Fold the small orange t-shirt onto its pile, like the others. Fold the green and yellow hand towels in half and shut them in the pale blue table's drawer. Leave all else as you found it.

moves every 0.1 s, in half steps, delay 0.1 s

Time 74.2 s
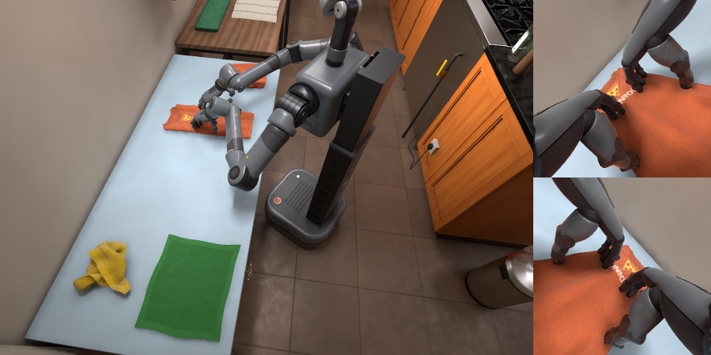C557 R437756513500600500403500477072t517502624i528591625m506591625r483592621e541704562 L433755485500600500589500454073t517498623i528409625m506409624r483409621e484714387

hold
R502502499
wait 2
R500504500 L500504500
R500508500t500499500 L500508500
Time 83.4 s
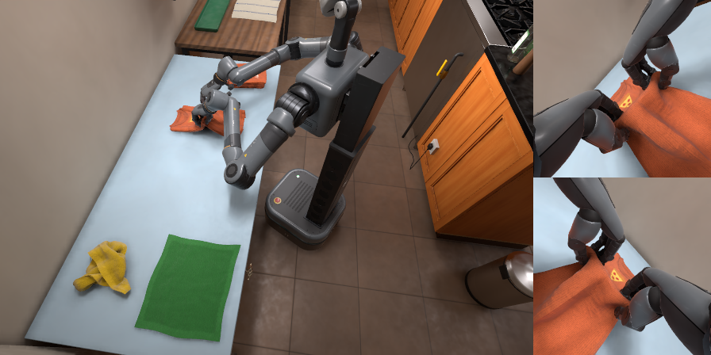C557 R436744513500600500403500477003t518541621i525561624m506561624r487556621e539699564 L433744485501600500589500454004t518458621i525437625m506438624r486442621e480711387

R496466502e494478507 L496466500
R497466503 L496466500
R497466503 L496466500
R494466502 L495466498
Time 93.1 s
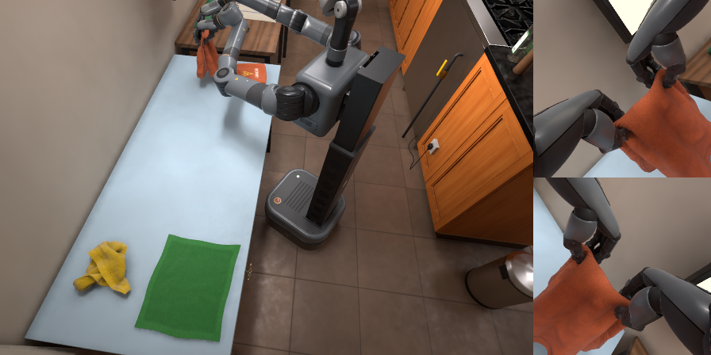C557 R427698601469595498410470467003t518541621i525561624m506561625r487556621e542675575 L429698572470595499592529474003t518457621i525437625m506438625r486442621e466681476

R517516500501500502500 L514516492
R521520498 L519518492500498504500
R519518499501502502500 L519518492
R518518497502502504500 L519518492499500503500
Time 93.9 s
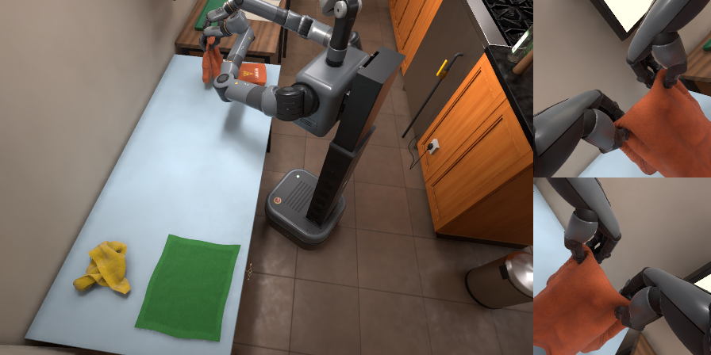C557 R435705599466594499411467467003t518541621i525561624m506561625r487556621e555685582 L436705569466594499591532474003t518457621i525437625m506438625r486442621e466687474

R528512504501500502500 L527512498501500502500
R529512503 L530510501499500503500
R532512504 L530510501
R529510503501500502500 L530510499e503504501
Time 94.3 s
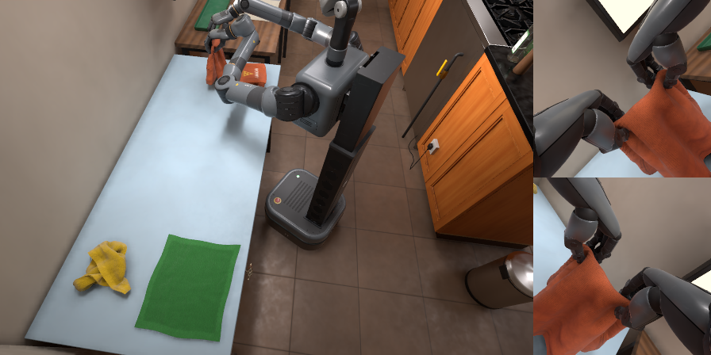C557 R441708599465594499412466467003t518541621i525561624m506561625r487556621e562688584 L442707569465594499591533474003t518457621i525437625m506438625r486442621e467689475

R529510503 L530512499499500503500e503504503
R529512503 L528510499e506506504
R529510503499500503500 L530510501e507506506
R530510505e536506509 L530510499501500502500
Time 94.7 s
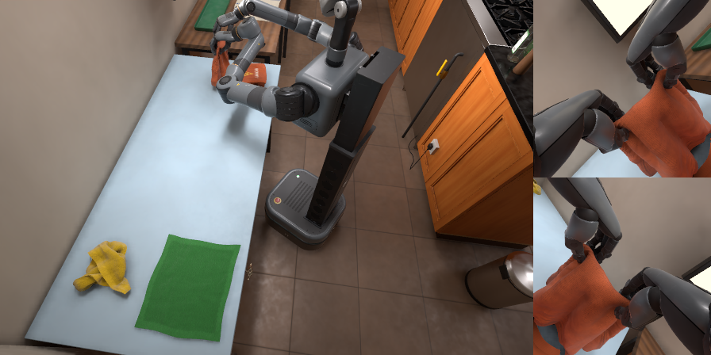C557 R447710599464593499412465467003t518541621i525561624m506561625r487556621e569691586 L448709570464593499590534474003t518457621i525437625m506438625r486442621e468690476

R530512505 L530510499
R530510505 L530512501
R529512503501500502500 L530512499499500503500
R528514504 L528514499
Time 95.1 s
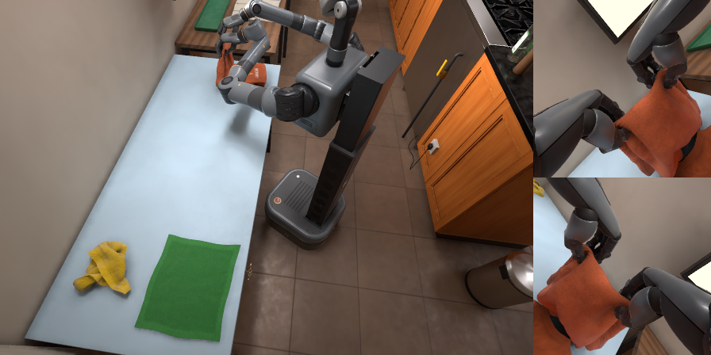C557 R453712600463593499413464467003t518541621i525561624m506561625r487556621e576692588 L454711570463593499590536474003t518457621i525437625m506438625r486442621e470692477

R525518503 L526518500
R525520503 L523520499
R525520503499502503500 L523520499
R525518503 L523518499501498502500
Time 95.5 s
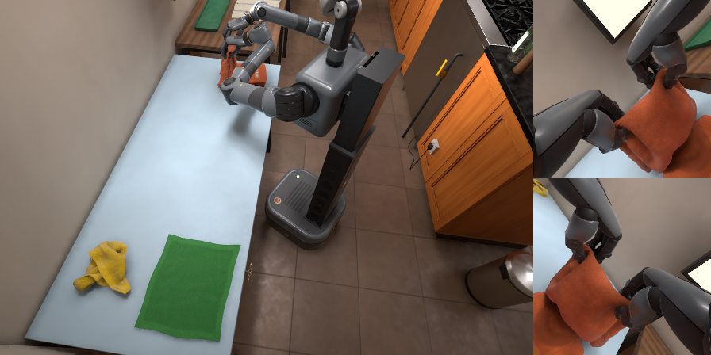C557 R458716600462592499413463467003t518541621i525561624m506561625r487556621e582695588 L459715570463593499590536474003t518457621i525437625m506438625r486442621e472694478

R525518503 L525518498
R523518504 L526520500499500503500
R523520504 L523520499
R523520504 L523520499
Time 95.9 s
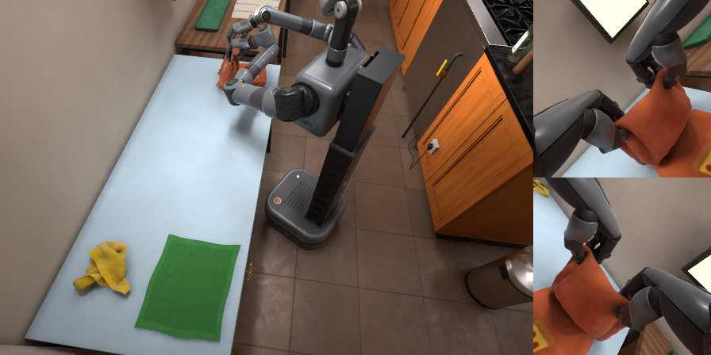C557 R463720600461592498413463468003t518541621i525561624m506561625r487556621e588696588 L464719570461592499589537474003t518457621i525437625m506438625r486442621e474696479

R523518504501500502500 L523520499
R525518503 L523518499
R525520503 L523518499501500502500
R523518504 L526520500
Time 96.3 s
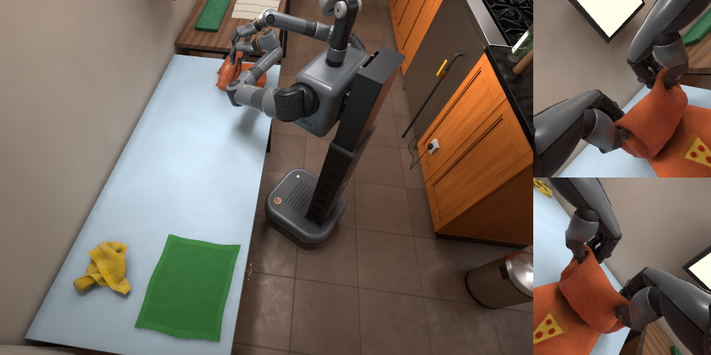C557 R468723600461592498413462468003t518541621i525561624m506561625r487556621e593698587 L469723570461592499589538474003t518457621i525437625m506438625r486442621e476698480

R523518504501500502500 L523520499
R525520503 L523520499
R524520501 L525520498499500503500
R523518504 L525518498e509502507
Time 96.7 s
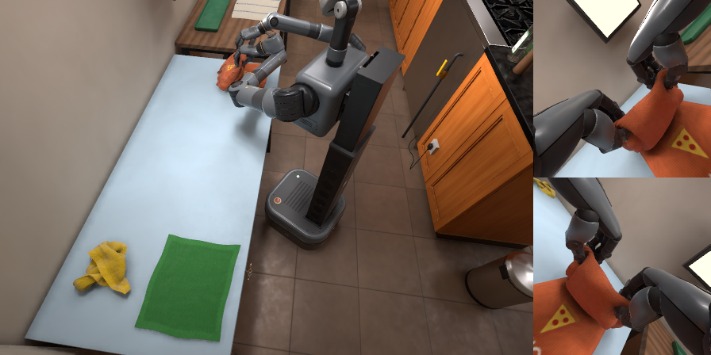C557 R473727600460592499414462467003t518541621i525561624m506561625r487556621e598699586 L474727570460592499589538474003t518457621i525437625m506438625r486442621e479701482

R523516504 L522518500
R514510503 L513512501
R505506502
R501502502501500502500
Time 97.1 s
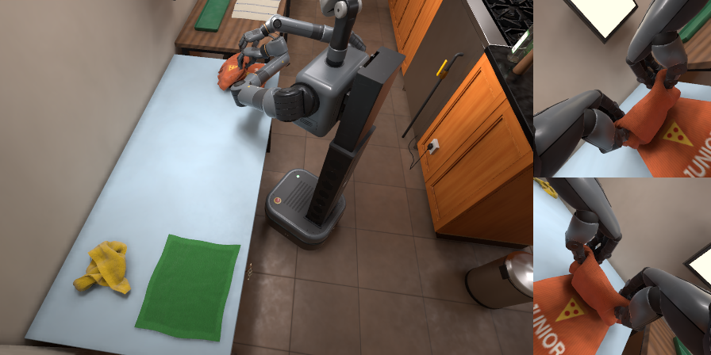C557 R477730601460592499414462467003t518541621i525561624m506561625r487556621e601699586 L477729571459591499588539474003t518457621i525437625m506438625r486442621e480701483

L501500497
hold
hold
hold
R507506501 L508508499
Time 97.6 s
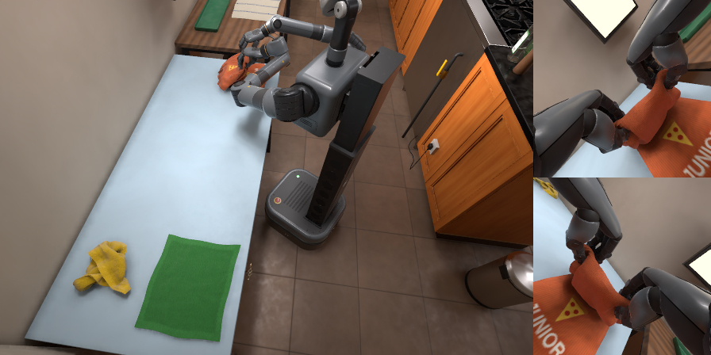C557 R477730601459591499414461467003t518541621i525561624m506561625r487556621e601699586 L478729571460591499589539474003t518457621i525437625m506438625r486442621e480701482

R516512502 L516514498
R520516502 L521516498
R520516502 L522516500
R520516502 L521516498
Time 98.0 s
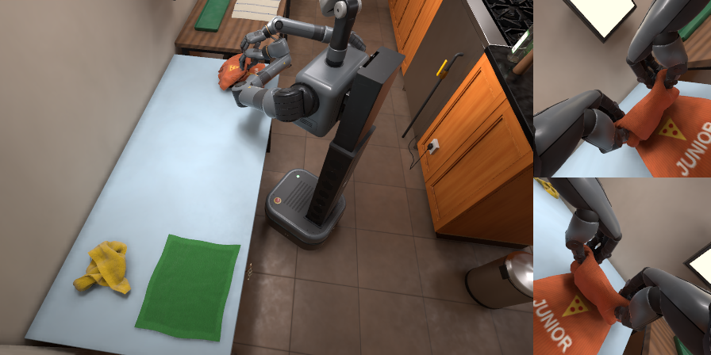C557 R480732601459591499414461467003t518541621i525561624m506561625r487556621e605700585 L481732571460591499588539474003t518457621i525437625m506438625r486442621e482702483

R519516503 L519518499
R520516501e518496497 L521518498
R520516501e518496497 L521516498
R520516502e518496497 L521516498
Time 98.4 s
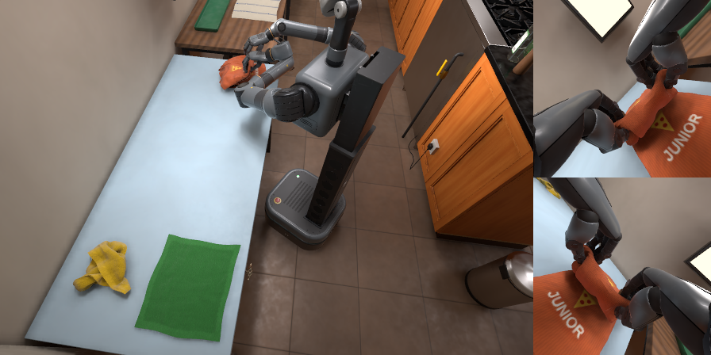C557 R484735601459591499414461467003t518541621i525561624m506561625r487556621e609700584 L485735571460591499588539474003t518457621i525437625m506438625r486442621e485704484

R520516502e516502496 L521516498
R520516502 L521516498
R520516502 L521516498
R519514503 L519514499e509500505
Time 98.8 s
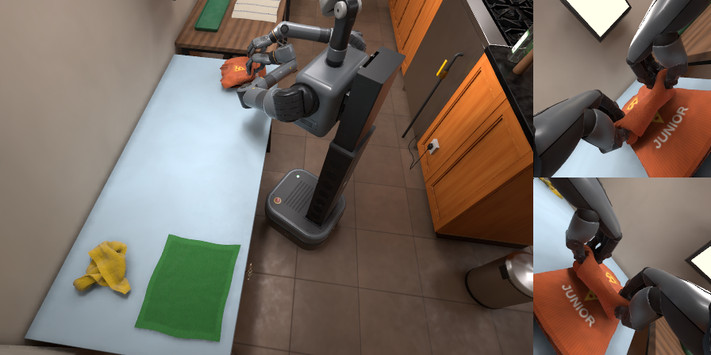C557 R488739601459591499414461467003t518541621i525561624m506561625r487556621e612700583 L489738570460591498588539474003t518457621i525437625m506438625r486442621e487706485

R518510501 L520512501e505492507
R518510501 L520510501e503490507
R519510503 L519510499e505494507
R519510503 L519510499e505494507
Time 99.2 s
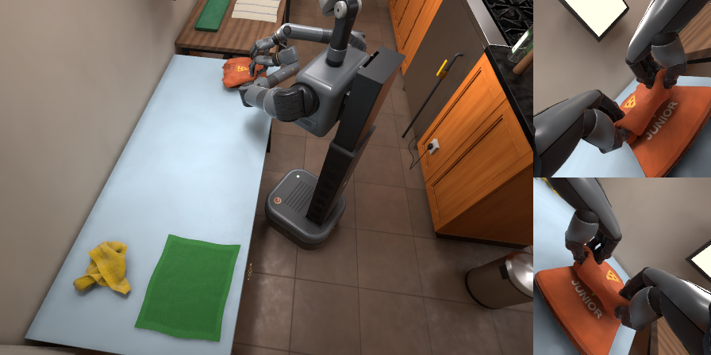C557 R492741601459591499414461467003t518541621i525561624m506561625r487556621e615700582 L493741571459591499588539474003t518457621i525437625m506438625r486442621e489704486

R519508503 L519510499e506492509
R519510503 L519508499e506492509
R518510501 L519508499e506492509
R518508501 L519510499e507494508
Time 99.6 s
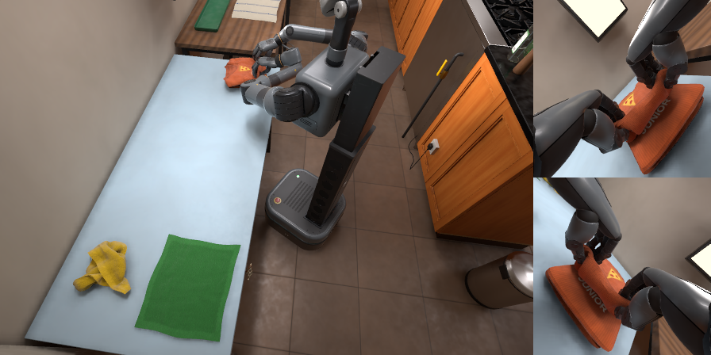C557 R496743601459591499414461467003t518541621i525561624m506561625r487556621e619700581 L497742571459591499588539474003t518457621i525437625m506438625r486442621e490702488

R517508504 L517510500e507494508
R510506503 L511506500
hold
hold
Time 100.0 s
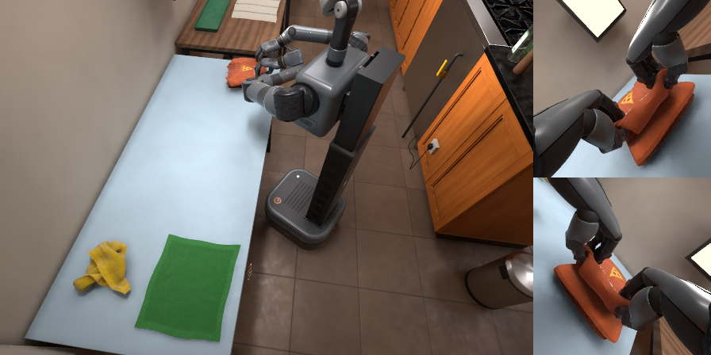C557 R498744601459591499414461467003t518541621i525561624m506561625r487556621e620699580 L499744571459591499588539474003t518457621i525437625m506438625r486442621e491701489

hold
R503500503t502517493i499485495m500492497 L504502498t502484493i499516495
R505502502t501515494i499486495m500493497 L506502500t502485494i499515495m500507497e498490505
R505502502t501510497i499489497m500494498r500501500 L508502499t501491497i499512497m500506498e499486507
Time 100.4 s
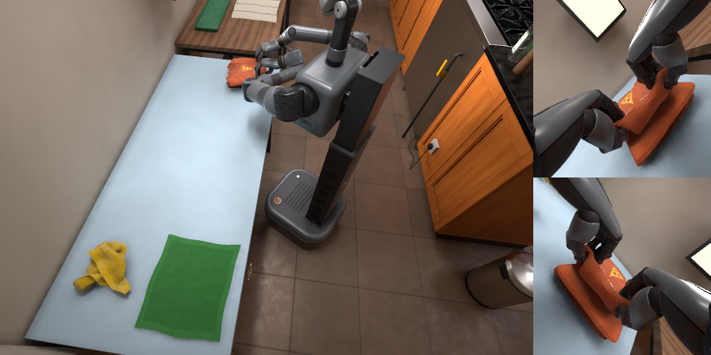C557 R499744601459591499414461467003t518541621i525561625m506561625r487556621e621699580 L500744571460591499589539474003t518457621i525437625m506438625r486442621e491700490

R505500502t500498500i500496499m500498499r500505500 Lt500503500i500504498m500502499r500497500e498486505
Rt499490502i500502500m500502500r499508500 L506500498t499511502i500500499m500499500r499494500
R505500502i500501500m500501500r500505500 L506500498t499511502i500499500r500495500e498488505
Rt499487502i501506500m500506500r499507500 L506502500t499513502i500495501m500495501r499494500e499486507
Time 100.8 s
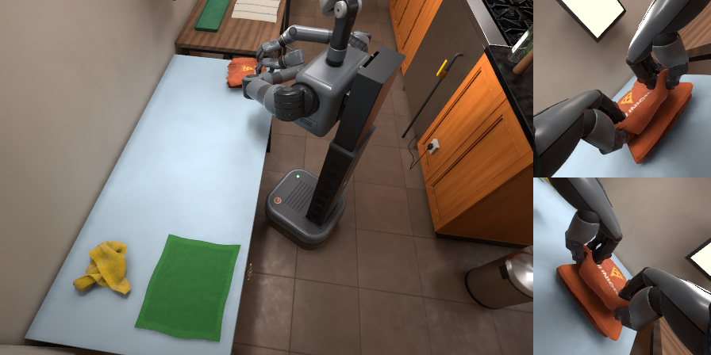C557 R500744601459591499414461467010t517535623i525562625m506562625r486561621e621699579 L501744571460591498588539474010t517465622i525438624m506438624r486438621e490698491

R504502500t499494501i500503500m500502500r500502500 L504500500t500508501m500497500r500497500e499486507
R504502500t500493500i501506500m500506500r499506500 L506500500t500507500i501494500m500494500r499494500e500488506
R504500500t500500499i500501500m500501500r500501500 L504500500t500501500i500499500m500499500r500498500e500486506
R504498498t500495500i501505500m500506500r499507500 L504500500t500504500i500495500m500494500r499494500e500486506
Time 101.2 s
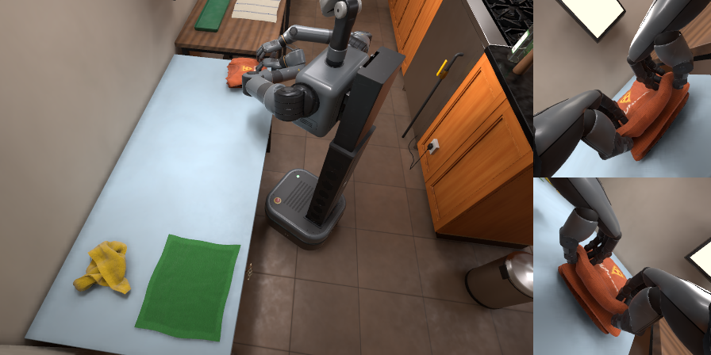C557 R501745602459591499414461467025t517526624i525567625m506567625r486567621e622699579 L502744571459591499588539474026t517475624i525432625m506433625r486433621e490695493

R504500498t500499500i500501500m500502500r500502500 L504500500t500501500i500498500m500498500r500498500e500488504
R504500500t500493500i501506500m500507500r499507500 L506500500t500506500i501494500m500493500r499493500e503488507
R506498500t500499500i500501500m500501500r500501500 L506498500t500501500i500499500m500499500r500499500e500484504
R508496499499500498500t500495500i500505500m500505500r500505500 L508494499t500505500i500496500m500496500r500496500e500484504
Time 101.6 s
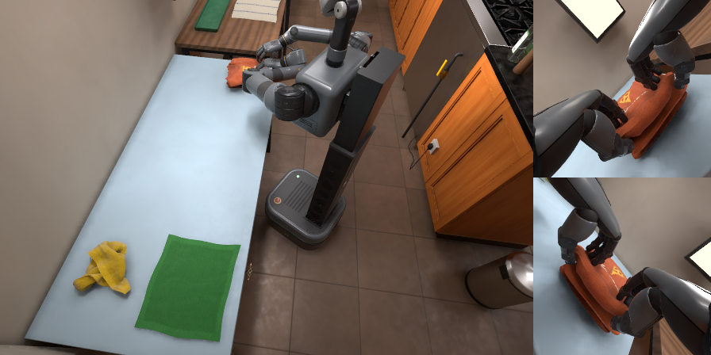C557 R502745602459591499414461467033t517522624i526571625m506572625r485572621e623698579 L503744571459591499588539474034t517478624i526428625m506428625r485427621e490692494

R511492500t500499500i500502500m500501500r500501500 L510492498499500498500t500501500i500499500m500499500r500499500e503488507
R513490501499500498500t500496500i500503500m500503500r500503500 L513492499t500503500i500497500m500497500r500497500e502486506
R513492501t500498500m500501500 L515490500501500497500e503484507
R513492501499500498500t500498500i500502500m500502500 L514490498t500502500i500498500m500498500e503484507
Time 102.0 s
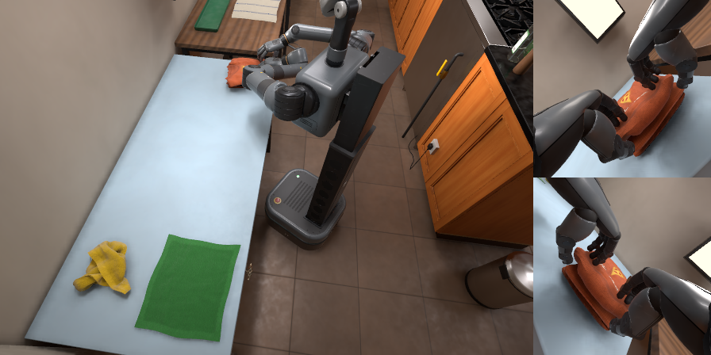C557 R504743602460592499413462468039t517519624i526574625m506574625r485575621e625697579 L505743571460592498589538474039t517481624i526426625m506425625r485425621e491689495

R513492501t500498500r500501500 L513490499t500502500r500499500e505486507
R513490501501500497500 L513492499499500498500e505484507
R513490501i500501500m500501500r500501500 L513490499i500499500m500499500r500499500e505484507
R513492501499500498500 L513490499501500497500e502482506
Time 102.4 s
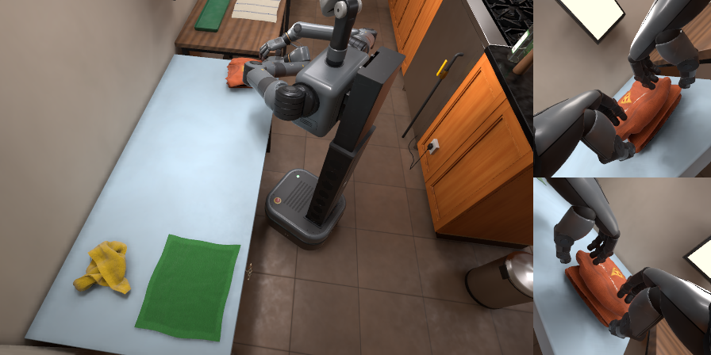C557 R507741602461592499413463467042t516517624i526576625m506576625r485576621e627694578 L508741571462592499589537474042t516483624i526424625m506424625r485424621e492685497

R512490504498500496500i500501500m500501500r500501500 L513488499500500496500t500501500e500480504
R509478505501500491500 L507478497501500491500e490472502
R504468505501500487500t500499500i500501500m500501500r500501500 L505468496501500487500i500499500m500499500r500499500e483458500
R502462504500500485500 L501462493500500485500e476454495
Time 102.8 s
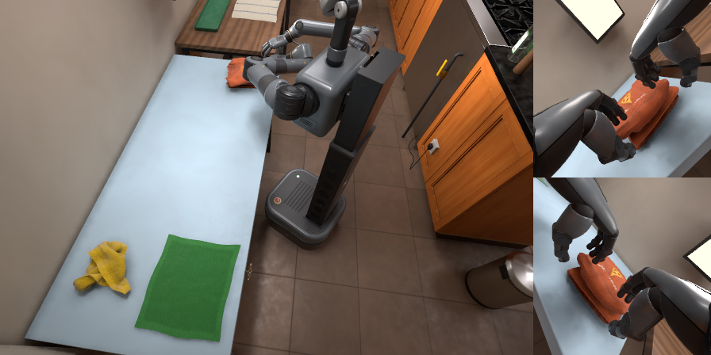C557 R510738603466594499411467468043t516517624i526577625m506577625r485577621e628689580 L511737570466594499591532474044t516483624i526424625m506423625r485423621e490679497

R501462502500500485500m500501500r500501500 L501460493500500485500t500501500i500499500r500499500e478458494
R502462504502500484500 L502462495500500485500e480454493
R502462506502500484500t500499500i500501500m500501500r500501500 L503462497500500483500i500499500m500499500r500499500e483452494
R502462506500500483500 L503462497500500483500e481456490
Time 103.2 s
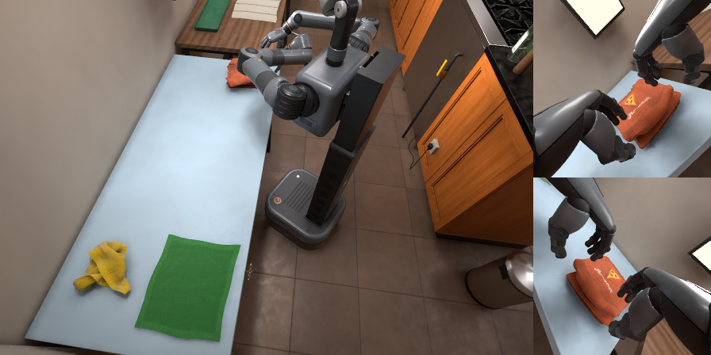C557 R510729604477597500408478467045t516516624i526577625m506578625r485578621e625682583 L512729569477597500594522474045t516484624i526423625m506422625r485422621e485669496

R502464504500500485500e490486508 L500464496500500485500e485458489
R501478502501500491500e490490506 L500480496e493474494
hold
L501498502
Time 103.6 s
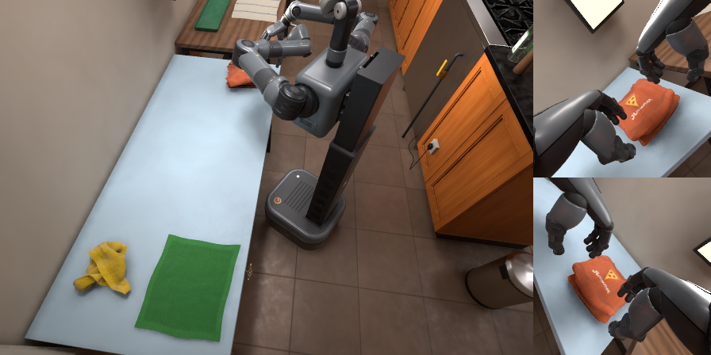C557 R511723605486599500406487468046t516516624i526578625m506578625r485578621e623679584 L512723568486599500596514474046t516484624i526422625m506421625r485422621e483663494

hold
L496498500t501502500i500499500m500499500r500499500
L475490493501504497500e481472484
L455482484500508494500t500502500i500498500m500498500r500498500e466444469
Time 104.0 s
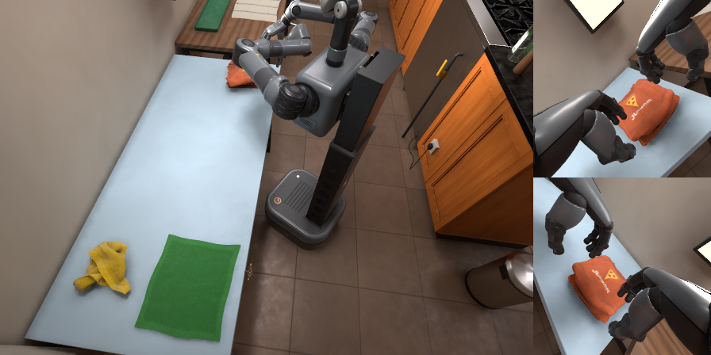C557 R511724605486599500406487468046t516516624i526578625m506578625r485578621e623679584 L512723568486599500595513473047t517485624i526422625m506421625r485421621e482661493

L445476481500510494500t500502500e457450459
L443476482500512494500t500502500i500498500m500498500r500498500e453472454
L444478484500512494500t500502500i500498500r500498500e455484453
L444478484498510496500t500502500i500498500m500498500r500498500
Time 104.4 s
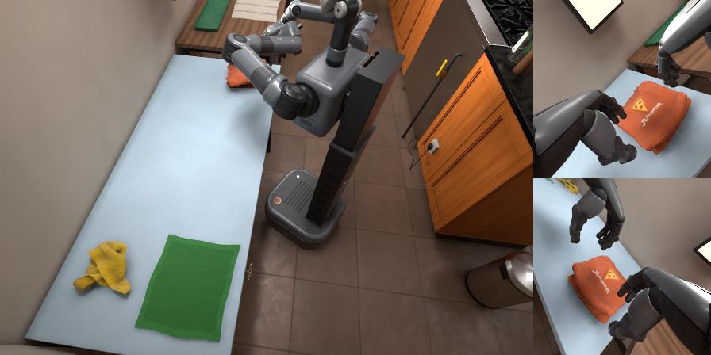C557 R511723605486599500406486468046t516516624i526578625m506578625r485578621e623679584 L500718565491600501593509465051t517487624i527420625m506419625r484419621e472653483

L444476484498510496500t500502500i500498500r500498500
L444476484500510494500t500502500i500498500m500498500r500498500
L444478484500510494500t500502500i500498500m500498500r500498500
L444480484500512496500t500502500i500498500m500498500r500498500
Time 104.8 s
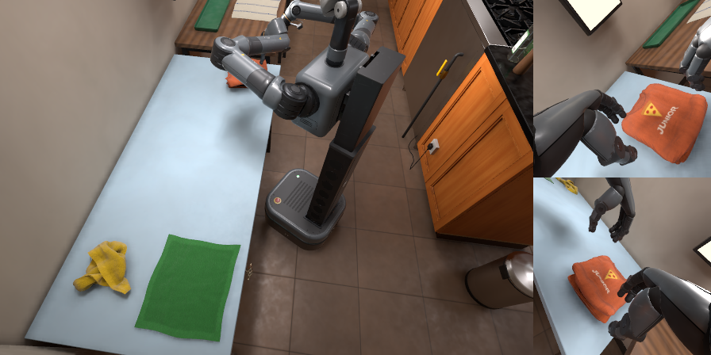C557 R511723605486599500406486468046t516516624i526578625m506578625r485578621e623679584 L486712561495600500590505457056t517490624i527417625m506417625r484417621e464651472

L444478484500512496500t500502500i500498500m500498500r500498500
L446476483498510494500t500503500i500498500m500498500r500497500e478488451
L444476484498510494500t500502500i500498500m500498500e480488452
L448478484500510496500e484492455
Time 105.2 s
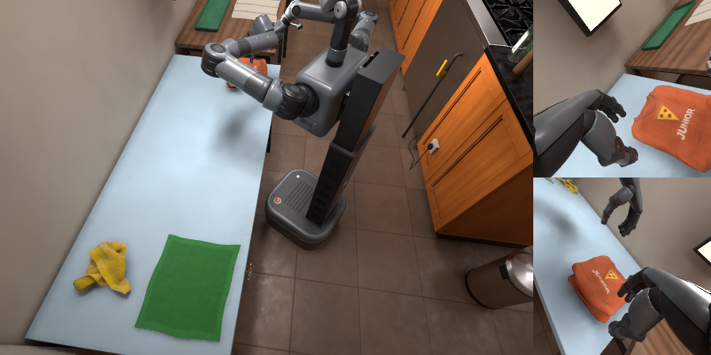C557 R511723605486599500406486468046t516516624i526578625m506578625r485578621e623679584 L475708558498600500587501450060t517492624i527415625m506415625r484414621e458649461

L468488489501506497500
hold
hold
hold
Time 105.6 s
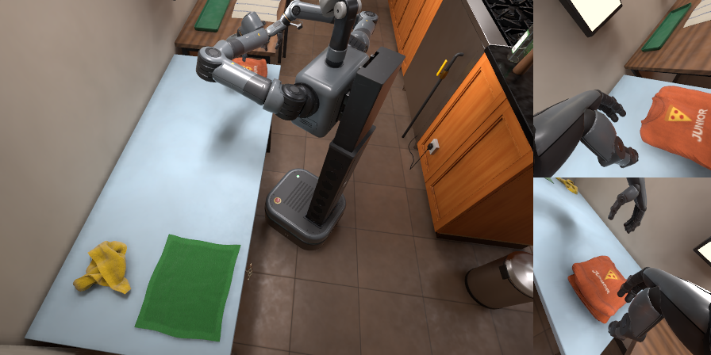C557 R511723605486599500406487467046t516516624i526578625m506578625r485578621e623679584 L470705556500600500585500447062t517492624i527414625m506414625r484414621e457648457

hold
R473504507499502498500t501501500i500499500m500499500r500499500 L498514494500492500500t500498500i500501500m500502500r500502500
R446510516500506496500t501502500i500497500m500497500r500498500 L496528491500484500500t500496500m500501500r500505500
R435512520500508494500t501504500m500499500 L494536491500482500500t501488499i500505499m500504499
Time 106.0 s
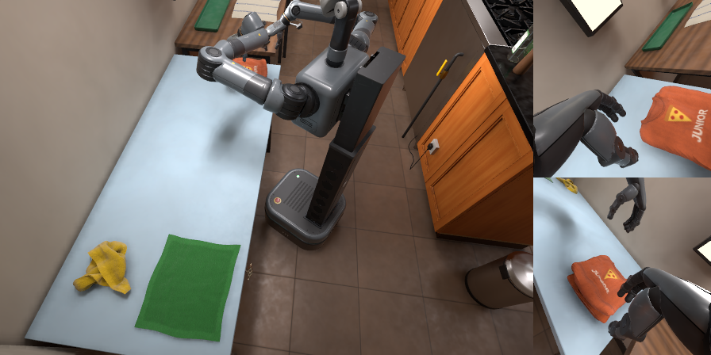C557 R506724606487599500406488469045t517516624i526577625m506577625r485577621e617683586 L470708555500600501588500452060t517491624i527415625m506415625r484415621e457650458

R437512521500508494500t500502500i500497500m500498500r500497500 L494536491500480500500t500496500i500503500m500505500
R438510519500508496500t500503500i500498500 L496534491500480500500t500497500i500505500m500505500r500504500
R440510518500508496500t500507499i500495499m500496499r500497500 L496534491500482500500t500498500i500505500m500505500r500505500
R438510519500508496500t500501500i500498500m500499500 L498534490498482501500t500497500m500505500r500505500
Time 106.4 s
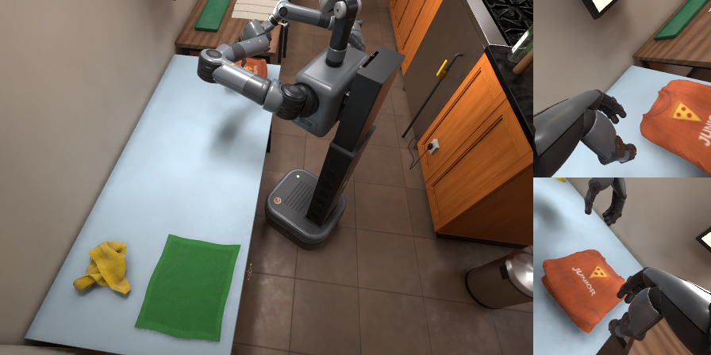C557 R494727610492600500404492474039t517519624i526574625m506576625r485575621e602689589 L468715554500600501593500464049t517485624i527419625m506420625r484420621e457653460

R438510519500508496500t500505499i500496499m500498499r500497500 L495534489498482501500t500496500i500505500m500505500r500505500
R439512520501508497500t499500500i500499500m500498500 L496534491500482500500t500497500i500505500m500505500r500504500e503510512
R439510520501508497500t500502500m500499500r500497500 L496534491500480500500t500497500i500502500m500501500r500505500
R438510519500508496500t501507499i500496500m500498500 L496532491500480500500t500488498i500506499m500503499
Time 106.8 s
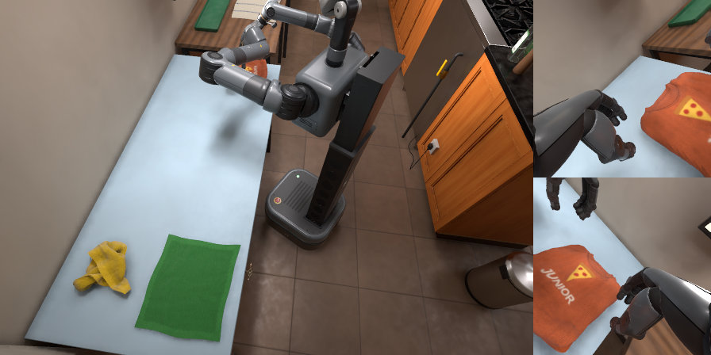C557 R479729615496600499402496481032t517523623i526571624m506573624r485571621e586691589 L467724552500600500598500479039t517481623i526426625m506426624r485426621e457656463

R438512519502508495500t500503500i500497500m500496500r500497500 L497534488500482500500t500497500i500504500m500504500r500505500
R439512520502508495500 L495534489500482500500t500497500i500504500
R443512519500508496500t500501500i500499500m500499500 L496534491500482500500t500500501i500503501m500504501
R466518512t500507499i500496500m500499500 L498532496t500496500i500502500m500501500
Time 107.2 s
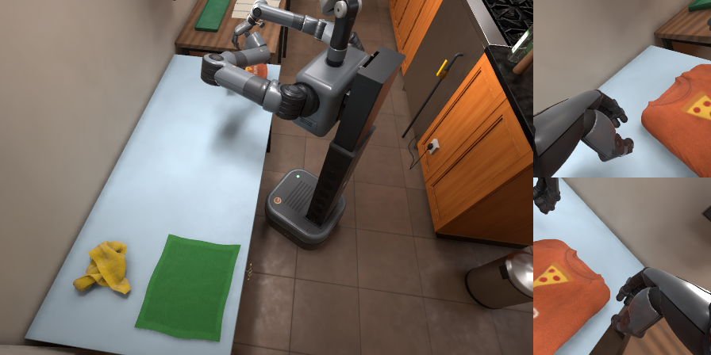C557 R467732619500600499401500486026t517526623i525568624m506569624r485569621e569690587 L467730550500600500600500492030t517476623i526430624m506430624r485431621e458661465

R489528505t500499500i500501500m500500501 L499532498t501489498i500506499m500502499
R501532502t500502500i500498500m500498500 L502532499500500500500t500499500i500502500m500501500e502510506
R502532499t500495501i500502500m500499500 L504534498t499503500i500499500
R502534499t500497501 L500532500t499506501
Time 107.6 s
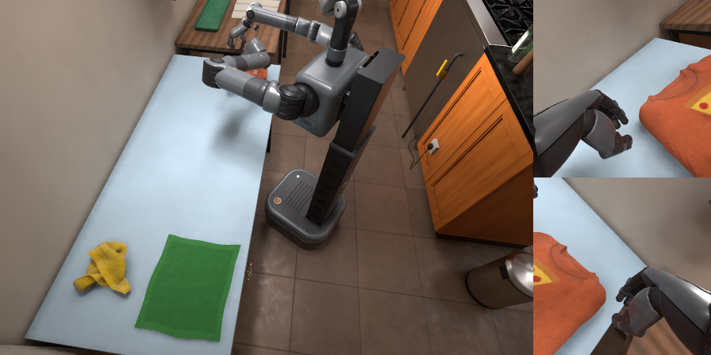C557 R464738620500600500401500487022t517529623i525566624m506569625r485569621e567692585 L467738549500600500600500495021t517470623i525434624m506432624r485431621e458664466

R500534500 L498534501i500499500
R500534500e500506496 L500532500
R502530499 L502530499
R502518499 L502518499
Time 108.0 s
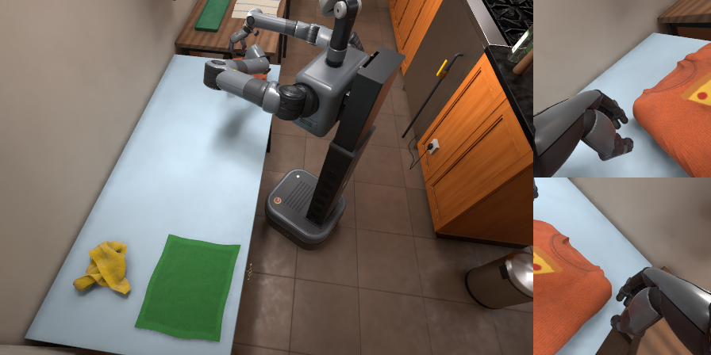C557 R464745620500600500401500487026t517526624i525568624m506568624r485569621e567694584 L467745549500600500600500495026t517475623i525432625m506432625r485431621e459668467

L500506500
hold
R500498500
hold
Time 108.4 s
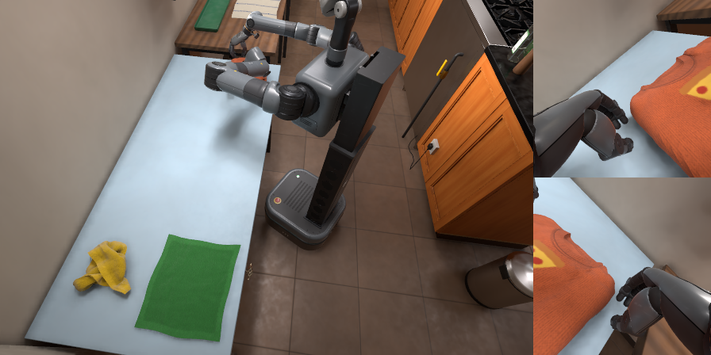C557 R464747620500600500401500487026t517525624i525568624m506568624r485569621e567695584 L467747549500600500600500494026t517475623i525432625m506432625r485431621e459669468

hold
R500500496 L502500504
R502500488 L502500510
R503502486 L501500513
R501502487 L501500513
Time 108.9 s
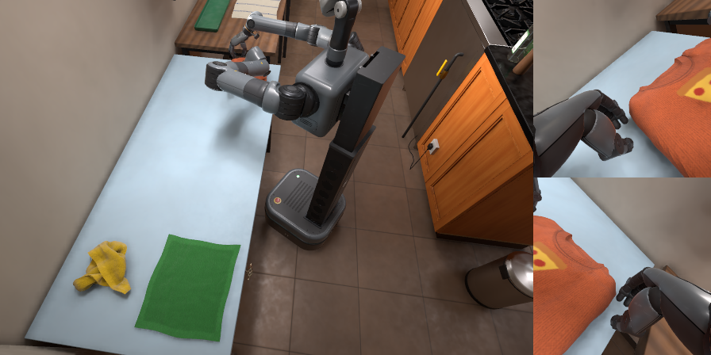C557 R464747618500600500401500487026t517525624i525568624m506568624r486569621e568695584 L467747551500600500600500495026t517475623i525432625m506432625r485431621e459669469

R502502488 L501500513
R501500487 L500502511
R502500488 L500502511
R502500488 L501502513
